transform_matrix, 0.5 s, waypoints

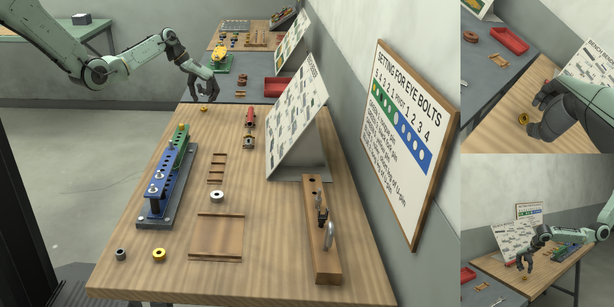R 487 529 65, 0 0 -100, 100 2 0, 40, tips 19 27 149, 31 85 150, 8 86 150, -13 48 80. Base. Camera 750 -856 626, -10 86 -50, 99 11 -1
matrix: -0.024 1.000 -0.002 0.487 1.000 0.024 -0.004 0.529 -0.004 -0.002 -1.000 0.065; gripper: 0.040; thumb: 0.019 0.027 0.149; index: 0.031 0.085 0.150; middle: 0.008 0.086 0.150; ring: -0.013 0.048 0.080
base: 0.000 0.000 0.000

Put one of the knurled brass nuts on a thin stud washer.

matrix: -0.018 1.000 0.005 0.486 1.000 0.018 0.000 0.537 0.000 0.005 -1.000 0.020; gripper: 0.039; thumb: 0.020 0.027 0.149; middle: 0.008 0.085 0.150
